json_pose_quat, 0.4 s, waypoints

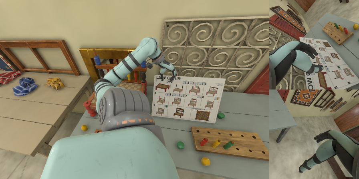R 534 -212 398, -1 0 -100, 100 0 -1, 81, tips 13 -10 103, 18 89 104, 3 90 105. L 259 527 327, 0 0 -100, -97 24 0, 31, tips 13 -18 105, 20 -61 105, 5 -61 105. Base. Head 81 43. Camera 41 84 711, 6 72 -69, 99 -15 -7
{"right": {"position": [0.534, -0.212, 0.398], "rotation": [0.003, -0.708, -0.706, 0.004], "gripper": 0.081, "thumb": [0.013, -0.010, 0.103], "index": [0.018, 0.089, 0.104], "middle": [0.003, 0.090, 0.105]}, "left": {"position": [0.259, 0.527, 0.327], "rotation": [0.001, 0.616, -0.788, 0.001], "gripper": 0.031, "thumb": [0.013, -0.018, 0.105], "index": [0.020, -0.061, 0.105], "middle": [0.005, -0.061, 0.105]}, "base": [0.000, 0.000, 0.000], "head": [1.417, 0.751]}

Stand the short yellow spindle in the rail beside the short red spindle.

{"right": {"position": [0.535, -0.212, 0.399]}, "left": {"position": [0.342, 0.411, 0.268], "rotation": [0.000, 0.457, -0.889, 0.005]}}
